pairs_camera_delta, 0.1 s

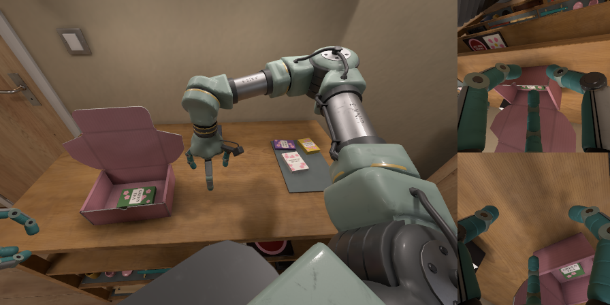R -59 57 551, -1 74 67, -81 39 -44, 99, tips 0 -58 147, 50 29 147, -49 28 147. L -419 186 359, 34 50 80, -88 46 8, 38, tips 0 27 147, 23 -13 146, -23 -14 147. Base. Head -33 42. Camera 530, 0 -74 -67

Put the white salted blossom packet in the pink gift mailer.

R: position x=+47 y=-7 z=+9 rotation rx=+0.0 ry=-9.3 rz=-9.1 grip=+1 thumb thumb_x=+0 thumb_y=+0 thumb_z=+0 index index_x=+0 index_y=+0 index_z=+0 middle middle_x=-1 middle_y=+0 middle_z=+0 | L: position x=+0 y=+0 z=+0 grip=+1 thumb thumb_x=+0 thumb_y=+0 thumb_z=+0 index index_x=+1 index_y=+0 index_z=+0 middle middle_x=+0 middle_y=+0 middle_z=+0 | base forward=+0 left=+0 turn_left=+0.0 | head pan=+0.1 tilt=+0.0
